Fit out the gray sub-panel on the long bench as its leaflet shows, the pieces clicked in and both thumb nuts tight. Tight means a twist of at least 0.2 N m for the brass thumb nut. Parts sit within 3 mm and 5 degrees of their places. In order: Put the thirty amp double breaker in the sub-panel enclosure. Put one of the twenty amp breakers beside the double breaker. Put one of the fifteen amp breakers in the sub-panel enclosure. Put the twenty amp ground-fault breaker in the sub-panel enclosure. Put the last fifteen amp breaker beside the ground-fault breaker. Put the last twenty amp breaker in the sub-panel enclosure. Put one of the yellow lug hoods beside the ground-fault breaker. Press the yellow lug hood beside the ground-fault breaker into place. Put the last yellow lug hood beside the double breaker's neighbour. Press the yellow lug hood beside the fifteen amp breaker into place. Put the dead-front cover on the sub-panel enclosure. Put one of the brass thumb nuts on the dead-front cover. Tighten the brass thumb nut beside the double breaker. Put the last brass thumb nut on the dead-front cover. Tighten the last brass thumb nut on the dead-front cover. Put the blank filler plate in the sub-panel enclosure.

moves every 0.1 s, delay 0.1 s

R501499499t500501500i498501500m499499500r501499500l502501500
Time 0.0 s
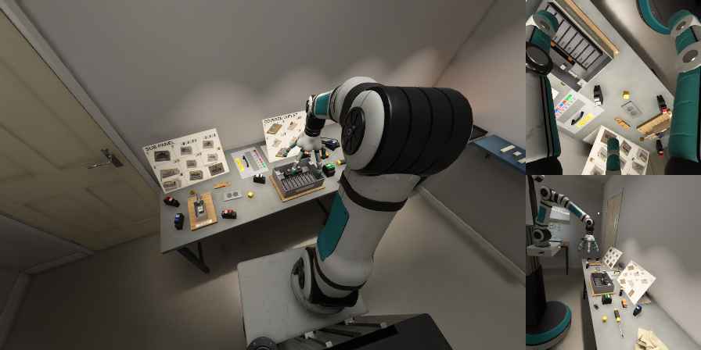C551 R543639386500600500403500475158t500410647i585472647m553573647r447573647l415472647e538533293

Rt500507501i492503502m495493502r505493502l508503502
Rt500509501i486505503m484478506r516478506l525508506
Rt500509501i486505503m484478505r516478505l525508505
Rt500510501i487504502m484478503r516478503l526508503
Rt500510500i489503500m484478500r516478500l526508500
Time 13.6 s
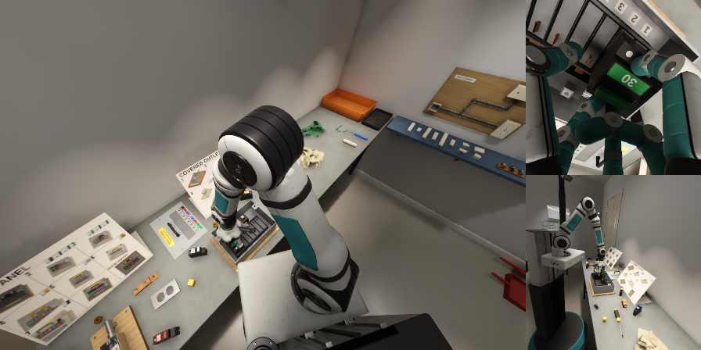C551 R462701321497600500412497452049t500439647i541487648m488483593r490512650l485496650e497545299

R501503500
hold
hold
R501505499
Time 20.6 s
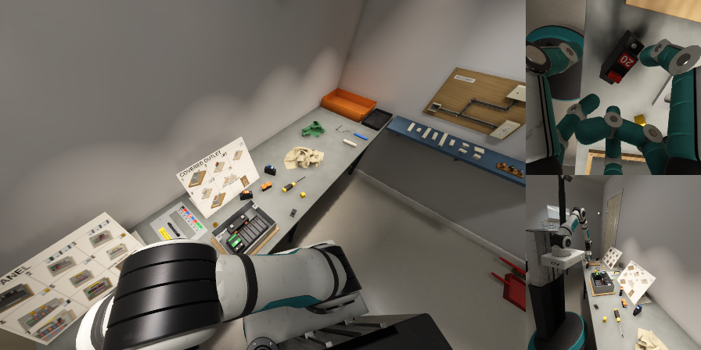C551 R413704239500600500494500600055t500439647i553483647m488483593r485520647l477492646e473560255

R500520499
R501518500
R502515501
R501512501
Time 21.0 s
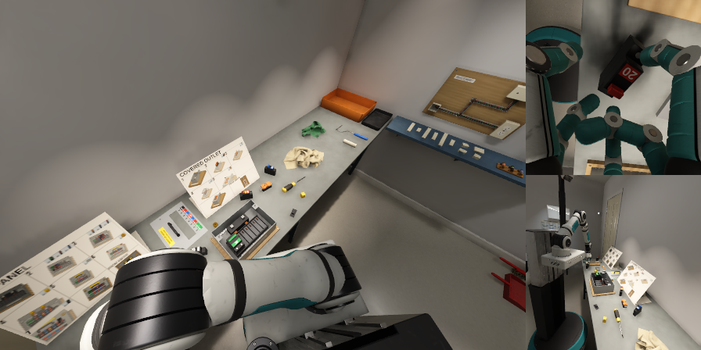C551 R413712239500600500494500600055t500439647i553483647m488483593r485520647l477492646e469565254

hold
R501501501
hold
hold
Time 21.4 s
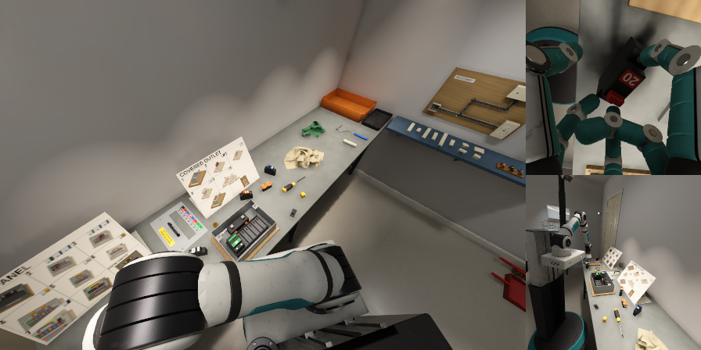C551 R413714239500600500494500600055t500439647i553483647m488483593r485520647l477492646e468566253

Ri490503499r503496500l505502500
Ri491503500
Ri491503500r503496500l505502500
Ri492502500r503496500l505502500
Ri492502500r503496500l505502500
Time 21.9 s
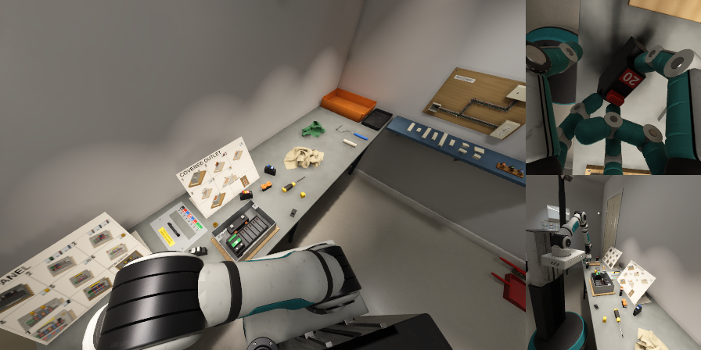C551 R413713239500600500494500600052t500439647i544486647m488483593r488516647l482494647e469566253

Ri492502500r503496500l505502500
R501500500i492502500r503496500l505501500
R501500500i491503499r504496500l506501500
Ri489503498l506500500
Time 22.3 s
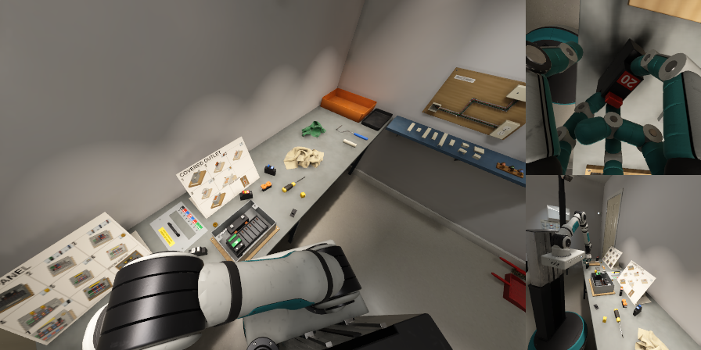C551 R413713239500600500494500600050t500439647i540487648m488483593r490513648l484496648e468566253

Ri488503497r504496499l507499499
Rr506495498l509499497
hold
R501498500
R501487500
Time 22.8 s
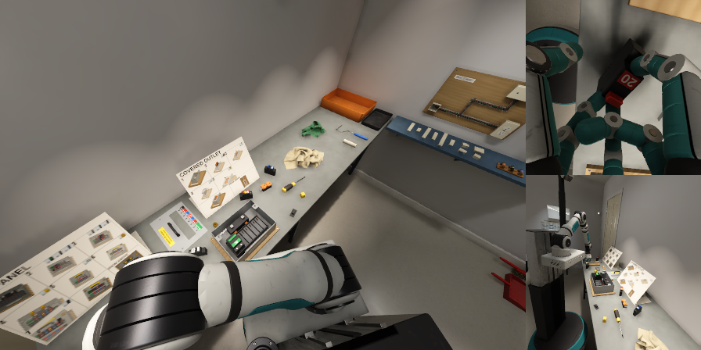C551 R413713239500600500494500600049t500439647i541486648m488483593r491512650l485495650e469566253

R501473500500499501500
R501460501499494501500
R501451501499489500500
R501444502500485500500
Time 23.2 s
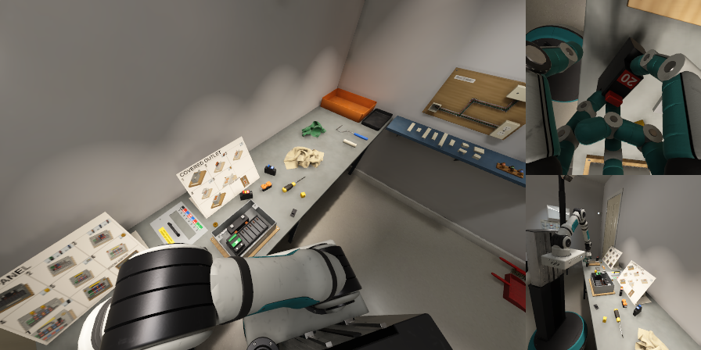C551 R413701239500600500488500599049t500439647i541486648m488483593r491512650l485495650e477556256

R502439504501481500500
R510440515500477500500
R519447527500474499500
R527461541500473499500
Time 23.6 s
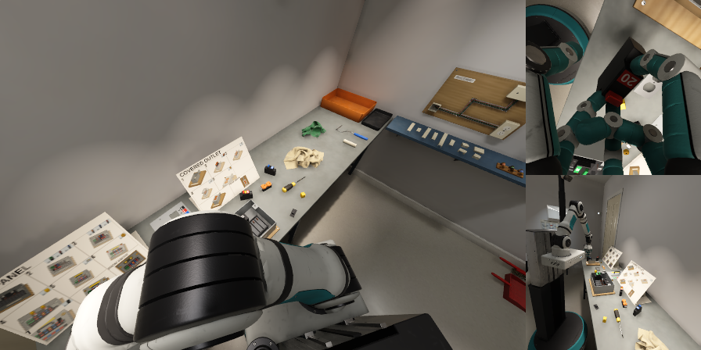C551 R416676243499600500459500591048t500439647i541486648m488483593r491512650l485495650e493543262

R532474550500472500500
R535485555500470500500
R537493556501469500500
R537498556501469499500
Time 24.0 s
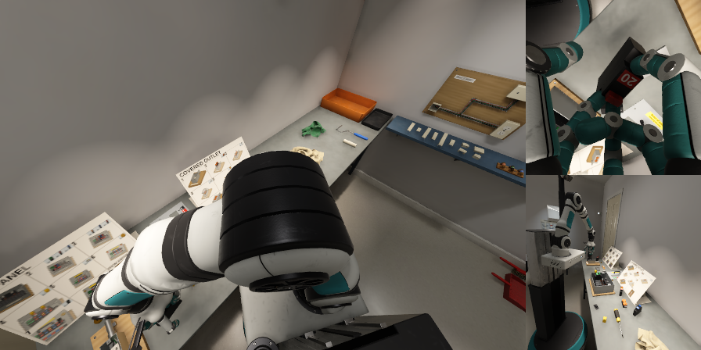C551 R429666264499600499424500565048t500439647i541486648m488483593r491512650l485495650e508535270

R537499556501469499500
R537500557501469500500
R537500557501469500500
R537500557501470500500
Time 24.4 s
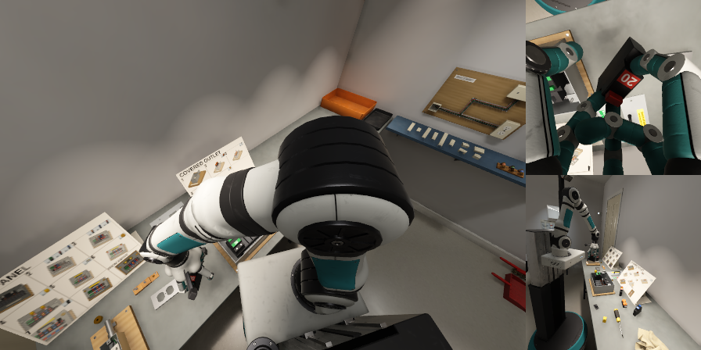C551 R444666288499600499403499525048t500439647i541486648m488483593r491512650l485495650e518532275

R537501556501471500500
R537502555501473499500
R536504554501475499500
R533507551501478500500
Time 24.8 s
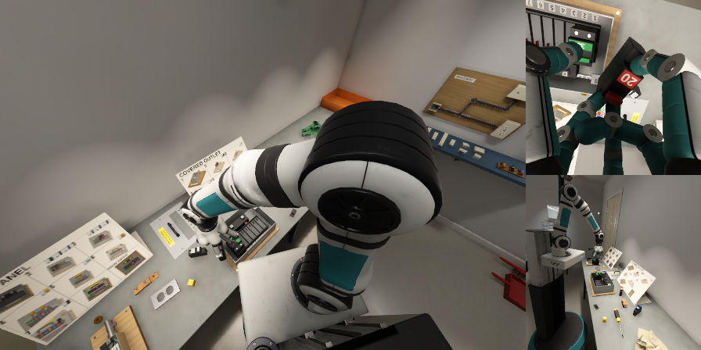C551 R459666312500600499401499483048t500439647i541486648m488483593r491512650l485495650e523532279

R529512545501481500500
R521521532502484499500
R513529519502488499500
R506531508501492500500
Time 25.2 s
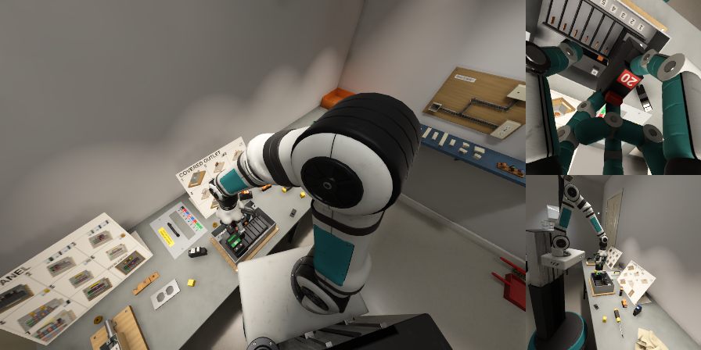C551 R469673328500600499409499458048t500439647i541486648m488483593r491512650l485495650e518534287

R503527502
R502516500501499500500
hold
R501499499
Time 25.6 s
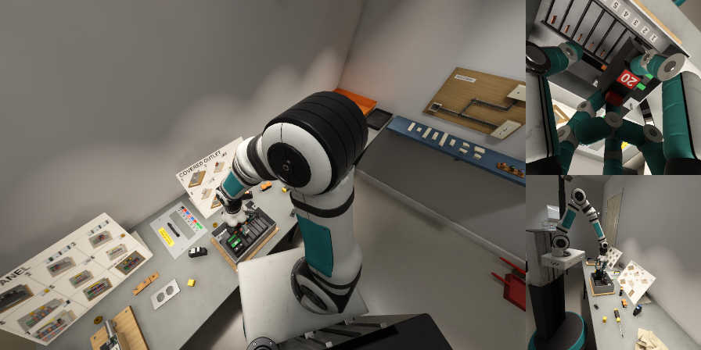C551 R470683329500600500412500453048t500439647i541486648m488483593r491512650l485495650e513536291

R501498499500500500500
R501500499
R501508499
R500517498
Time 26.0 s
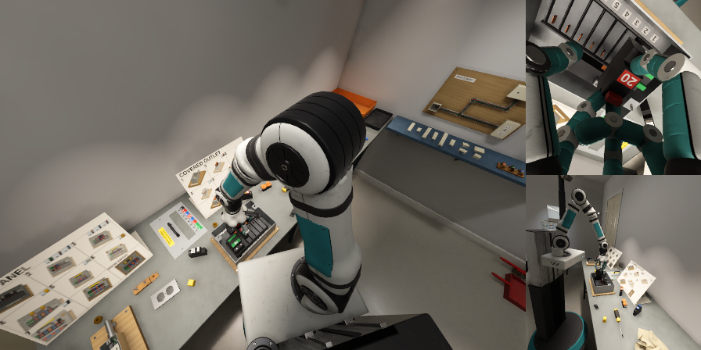C551 R469684329500600500412500453048t500439647i541486648m488483593r491512650l485495650e512537292

R500523497500501501500
R500523497
R501521498501501501500
R500517499
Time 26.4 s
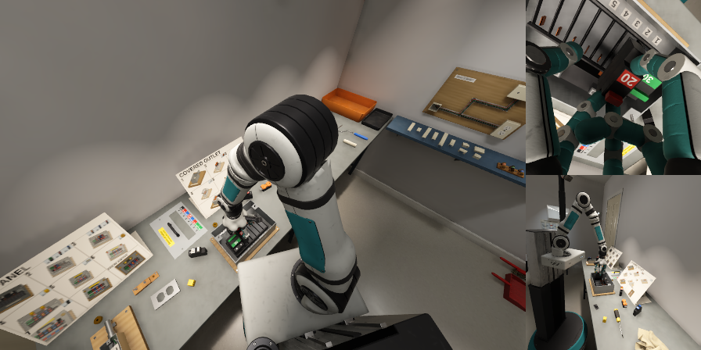C551 R469693328499600500411499454048t500439647i541486648m488483593r491512650l485495650e505541298

R500513498
R500509498500500501500
R501507499
R502506499
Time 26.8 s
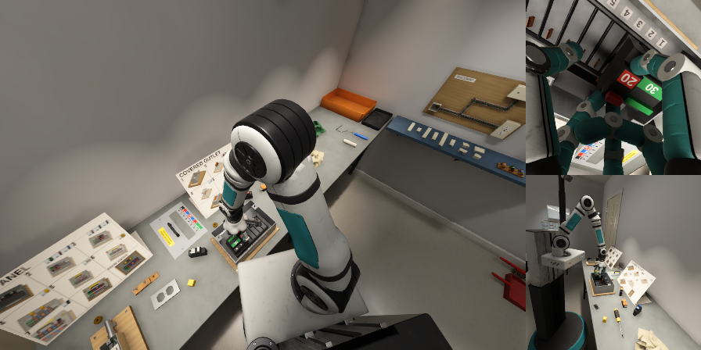C551 R469699328498600501411499454048t500439647i541486648m488483593r491512650l485495650e502544301

R501506499
R501506499
hold
R501500500
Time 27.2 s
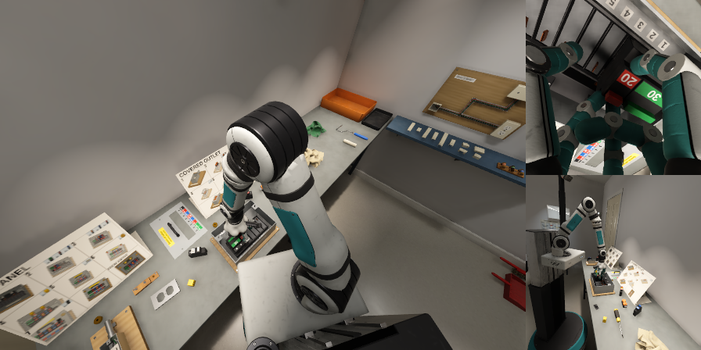C551 R469702328498600501411499454048t500439647i541486648m488483593r491512650l485495650e500545302

hold
hold
R501505499
R501510499
R501514499
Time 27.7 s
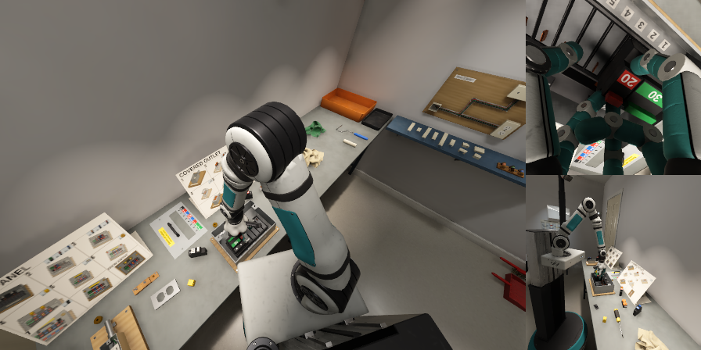C551 R468703328498600501411498454048t500439647i541486648m488483593r491511649l486495649e499546303

R502518499i490503498l504500498
R502518498r503498499
R503518497
hold
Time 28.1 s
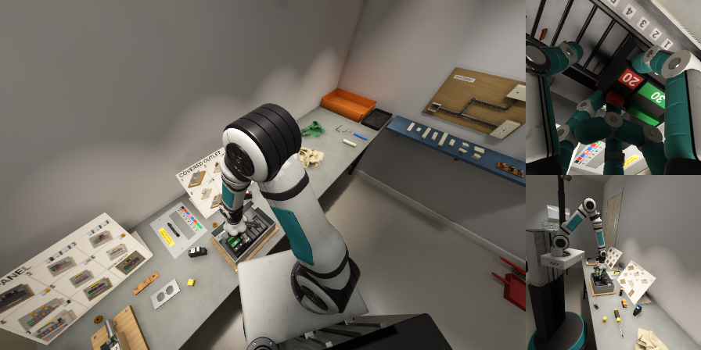C551 R467704329498600501411498454046t500439647i544484647m488483593r493510648l488493648e497547304

hold
R504509497i492503500l502501500
R504502498
R503498498
R503496498
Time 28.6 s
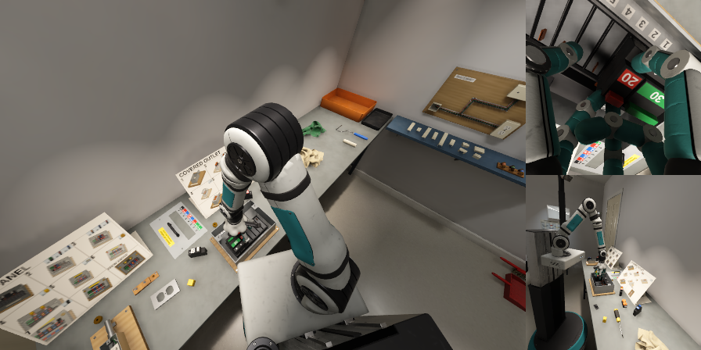C551 R468703328498600501411499454047t500439647i543484647m488483593r492510649l487494649e499546303

hold
R502497499i494502499r504497498
hold
Rr504497498
